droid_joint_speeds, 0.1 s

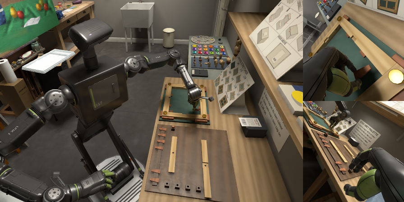R joints 41 76 -58 105 147 -52 -89, 383 -221 152, 8 50 -86, 14 85 51, 36, tips 15 22 124, 24 72 125, 6 72 125, -10 40 66, -22 39 59. L joints 47 83 -71 107 58 -100 143, 297 526 58, -6 -4 -100, 45 -89 1, 8, tips 15 -31 124, 15 -65 125, 6 -43 68, -10 -41 61, -21 -40 55. Torso joints 443. Base. Camera 840 -385 926, -57 54 -61, 70 71 -3

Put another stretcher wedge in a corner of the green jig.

[0.00, 0.00, 0.00, 0.00, 0.00, 0.00, 0.00, 0.63, 0.000, 0.000, 0.000, 0.000, 0.000, 0.000, 0.000, 0.000, 0.000, 0.000, 0.000, 0.000, 0.000, 0.000, 0.000, -0.10, -0.08, -0.05, -0.12, -0.07, 0.15, 0.03, 1.00, 0.000, 0.000, 0.000, 0.000, 0.000, 0.000, 0.000, 0.000, 0.000, 0.000, 0.000, 0.000, 0.000, 0.000, 0.000, 0.000, 0.000, 0.000, 0.00]
